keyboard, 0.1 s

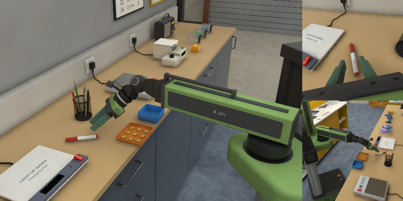R -241 716 1180, -74 65 -16, -22 0 98, 40. Camera 785, 0 46 89, 100 0 0

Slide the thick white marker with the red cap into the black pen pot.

> f2
